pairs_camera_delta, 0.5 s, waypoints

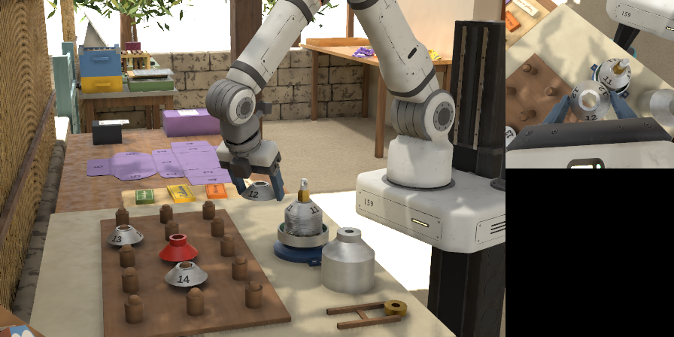R 15 44 1246, 24 72 65, 88 12 -46, 76. Camera 511, -1 -96 -27

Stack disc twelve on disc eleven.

position x=+85 y=-35 z=+12 rotation rx=+0.3 ry=-10.9 rz=-3.3 grip=-10
